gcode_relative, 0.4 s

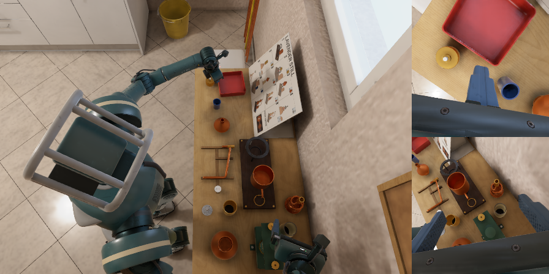R 487 -289 407, 41 53 -74, 78 -62 0, 110. L 503 476 109, 23 5 -97, 19 -98 -1, 0. Base. Camera 225 -287 1233, 11 39 -91, 96 -29 -1

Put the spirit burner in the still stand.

T2 G91 G1 X-2.8 Y9.2 Z-5.8 A0.3 B0.0 C0.0 S36.0
